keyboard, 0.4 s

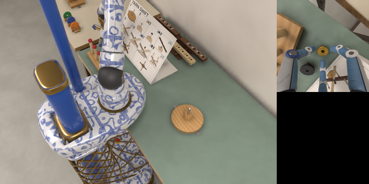R -203 1074 1131, -1 100 0, 84 1 53, 47, tips 0 -31 147, 27 16 147, -27 16 147. Base. Camera 1103, -2 81 59, 100 2 0

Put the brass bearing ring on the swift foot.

> d1 f11 x14 thumb 0 3 -1 index -4 -2 -1 middle 4 -2 -1
